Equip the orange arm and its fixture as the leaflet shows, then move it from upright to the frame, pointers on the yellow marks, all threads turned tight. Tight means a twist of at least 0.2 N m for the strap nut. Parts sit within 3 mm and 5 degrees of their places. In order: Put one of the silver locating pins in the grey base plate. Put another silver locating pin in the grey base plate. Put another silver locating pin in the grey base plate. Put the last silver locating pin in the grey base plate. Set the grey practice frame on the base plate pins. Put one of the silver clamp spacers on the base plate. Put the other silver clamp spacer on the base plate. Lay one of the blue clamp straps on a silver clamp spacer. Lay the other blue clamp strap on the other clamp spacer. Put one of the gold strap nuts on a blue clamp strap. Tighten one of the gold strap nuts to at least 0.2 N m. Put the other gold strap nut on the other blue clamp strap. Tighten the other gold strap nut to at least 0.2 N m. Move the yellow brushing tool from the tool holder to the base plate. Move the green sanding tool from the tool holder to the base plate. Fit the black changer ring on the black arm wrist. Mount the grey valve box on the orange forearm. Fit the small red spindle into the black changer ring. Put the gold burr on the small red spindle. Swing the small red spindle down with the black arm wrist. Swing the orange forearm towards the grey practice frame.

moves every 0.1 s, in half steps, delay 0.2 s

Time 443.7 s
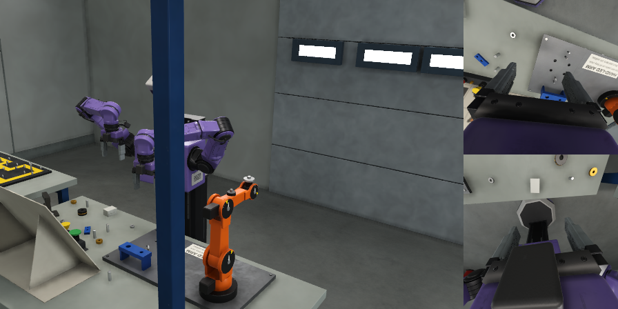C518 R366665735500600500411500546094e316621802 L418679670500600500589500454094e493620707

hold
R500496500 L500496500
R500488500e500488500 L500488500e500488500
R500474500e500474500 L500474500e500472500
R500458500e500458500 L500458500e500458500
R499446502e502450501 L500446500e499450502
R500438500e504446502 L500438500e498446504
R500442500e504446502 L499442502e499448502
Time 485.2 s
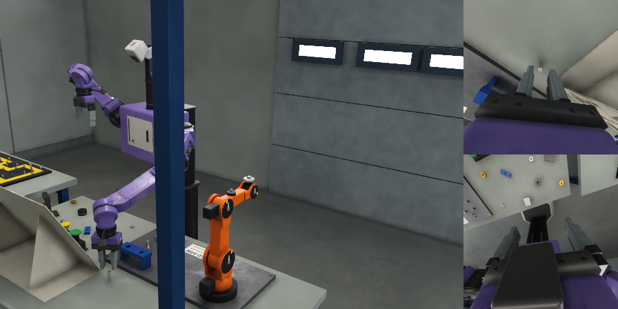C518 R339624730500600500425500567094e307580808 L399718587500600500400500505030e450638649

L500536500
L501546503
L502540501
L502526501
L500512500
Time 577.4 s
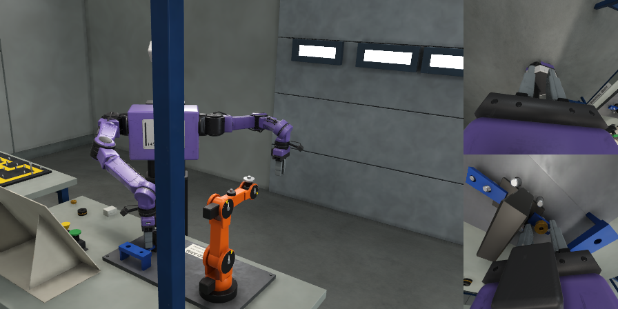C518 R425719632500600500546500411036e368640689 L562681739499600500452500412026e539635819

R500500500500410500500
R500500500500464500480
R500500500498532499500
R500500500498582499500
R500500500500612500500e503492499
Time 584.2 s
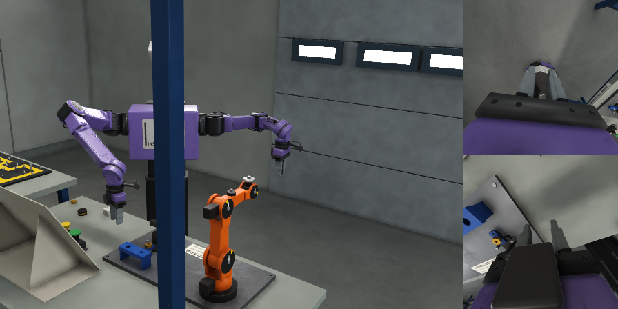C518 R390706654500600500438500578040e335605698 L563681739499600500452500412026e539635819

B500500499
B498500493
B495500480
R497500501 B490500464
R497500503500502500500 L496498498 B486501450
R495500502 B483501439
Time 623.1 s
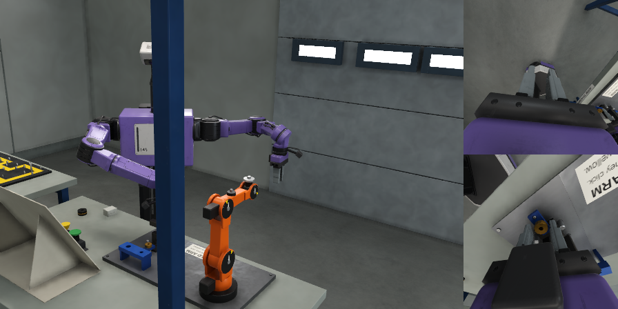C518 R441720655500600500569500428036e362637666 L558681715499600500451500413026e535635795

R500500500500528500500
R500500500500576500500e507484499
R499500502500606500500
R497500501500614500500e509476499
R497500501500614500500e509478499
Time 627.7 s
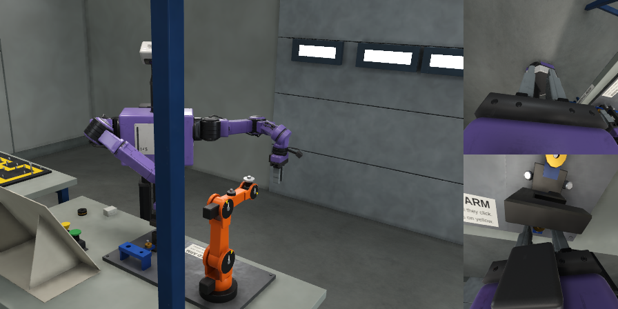C518 R439714656500600500402500520040e368611669 L558681715499600500451500413026e535635795

R379452532502450501500e375460514
R373462530501442503500e371474520
R371468529501440503518e367486530
R371474525501440503500e363496539
R368478522502440501500e360506551
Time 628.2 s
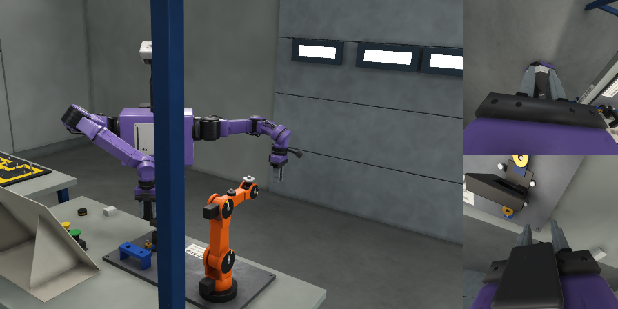C518 R415702663501600500401501487041e341602673 L558681715499600500451500413026e535635795

R365482514501440503500e359516563
R364486509501440503500e360528577
R364490505501440503500e369542589
R366492499501440503500e377554599
R366496490501440503500
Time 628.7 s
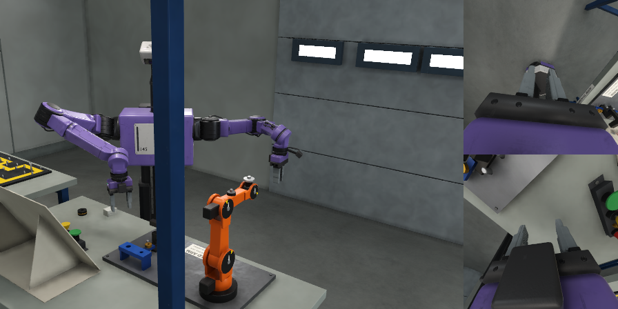C518 R388698666501600500415500447058e315605684 L558681715499600500451499413026e535635795

R367500482501440503500
R368506470499440502500
R371510460499440502500
R381520447501440503500
R395530440501442503500
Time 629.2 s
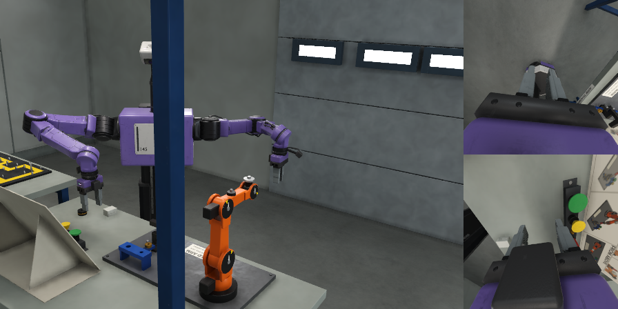C518 R356697662501600499452500413058e288622712 L558681715499600500451499413026e535635795

R423542445501450503500
R453546461499462502500
R478534480499476502500
hold
R496504498
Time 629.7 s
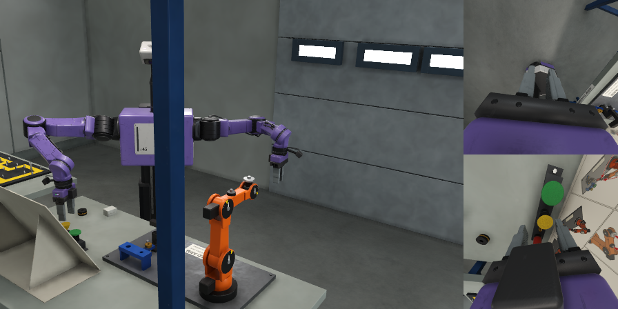C518 R338704652501600500488501401058e287626714 L558681715499600500451500413026e535635796

hold
hold
hold
hold
R501514498
R499528497499502502500
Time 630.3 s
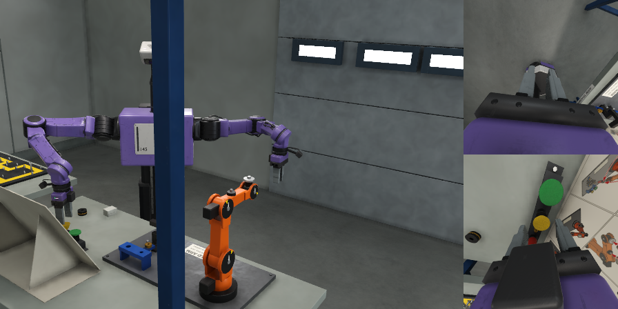C518 R337705651500600500491500400058e287626714 L558681715499600500451500413026e535635796

R499536497
R499532497
R501520498
R498510499
hold
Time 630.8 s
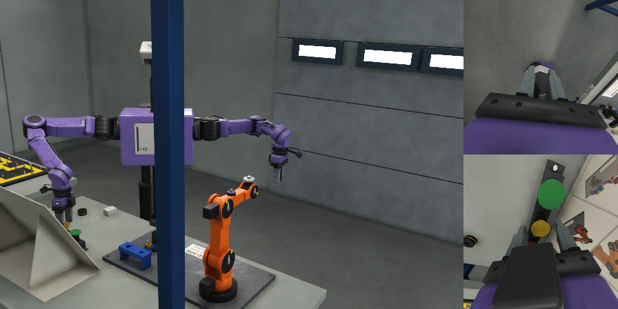C518 R337712651499600500490500401058e288625711 L558681715499600500451500413026e535635796

hold
hold
R500498500500500500460
R500498500500500500460
R500500500500500500460
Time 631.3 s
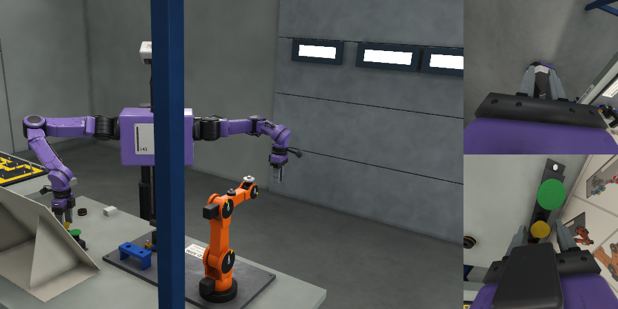C518 R337712651500600500490500401041e288625711 L558681715499600500451500413026e535635796

R500500500
R500480500
R500446500
R507412503
R519390508500496500500
R542390509500490500500
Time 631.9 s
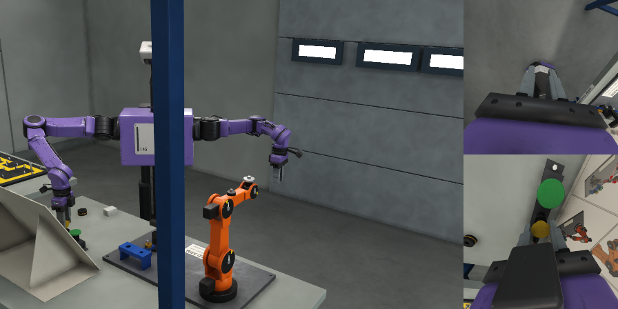C518 R337707651500600500490500401036e287625714 L558681715499600500451500413026e535635795

R571404505500484500500e517460470
R596428492502480501500e535438436
R613450477502478501500
R619468462501478498500
R619480452501478498500
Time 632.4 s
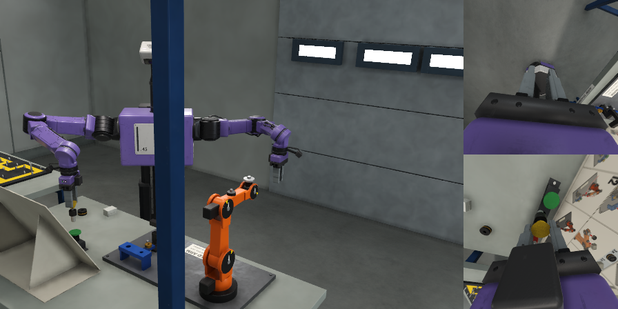C518 R350686651499600500499500400036e292615706 L558681715499600500451500413026e535635796

R618490445499480497500e591458405
R616496439498480499500e597472410
R615502435499478497500e599488417
R612504432499478497500e605496424
R611508429499478497500e606508431
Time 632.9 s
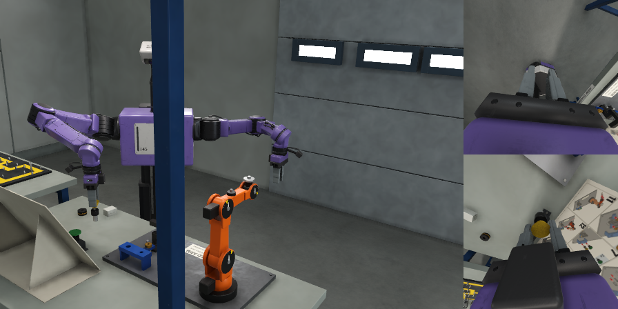C518 R376682640499600500516500401036e313605685 L558681715499600500451500413026e535635796

R608512426498480499500e610518437
R605518424498480499500e610532443
R598524424498478499500
R582534436496480498500
R556544454496484498500
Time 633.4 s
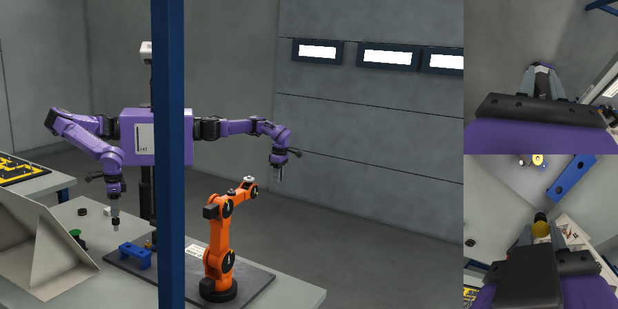C518 R400685623499600501532501405036e338610671 L558681715499600500451500413026e535635796

R530540475496490498500
hold
R501508498
hold
hold
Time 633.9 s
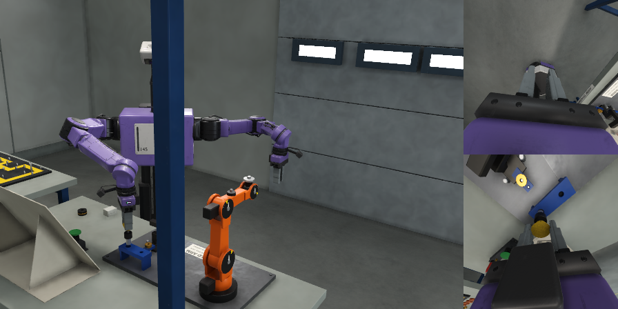C518 R410692616500600499541500409036e347616668 L558681715499600500451500413026e535635796

hold
hold
R500500500
hold
hold
R500500500
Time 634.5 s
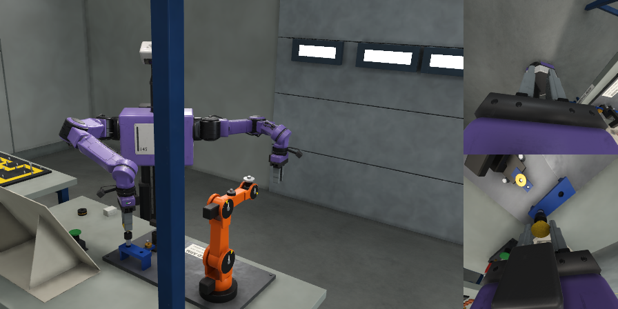C518 R410693616500600499541499409036e347616668 L558681715499600500451500413026e535635796

R498504499
R496508498502500501500
R496510498
R498512499
R500512500
R500514500
R500512500
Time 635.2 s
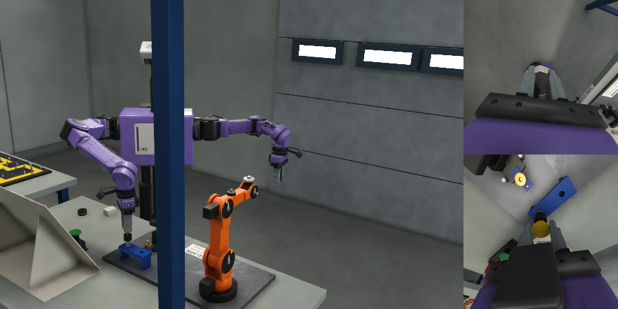C518 R409695615499600500540500409036e348617667 L558681715499600500451500413026e535635796

R500512500
R500512500
R499514502
R499514502
R499514502
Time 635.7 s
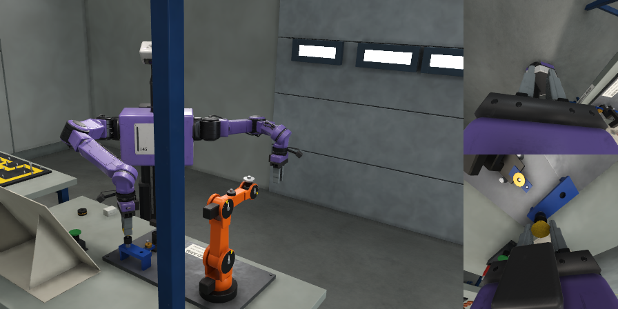C518 R409698615499600500541500409036e348618667 L558681715499600500451500413026e535635796

R500512500
R500512500
R500508500
hold
hold
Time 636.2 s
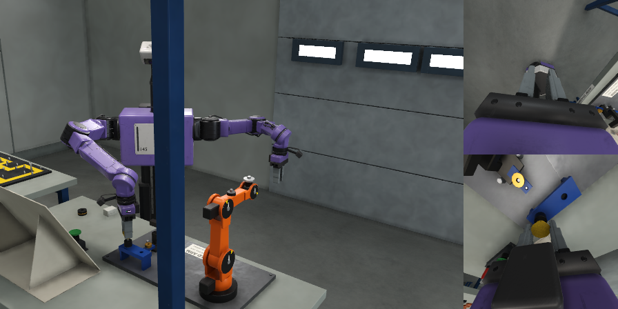C518 R410701615499600500541501409036e349620667 L558681715499600500451500413026e535635796

R500502500500500500516
hold
hold
hold
R499490502
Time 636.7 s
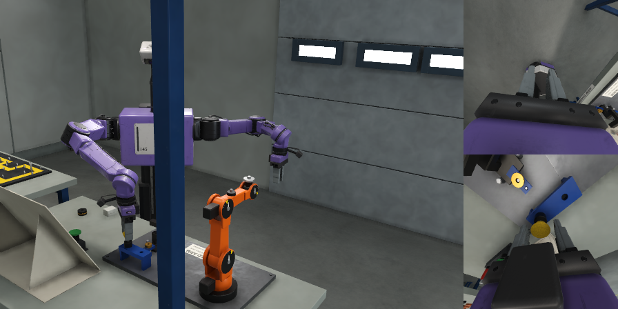C518 R410701615499600500541500409052e349620667 L558681715499600500451500413026e535635796

R497464501e488490504
R487438505500498500500e472472510
R458422517500490500500
R426430532500480500500
R399454545501470498500
R386482553503462499516e380490544
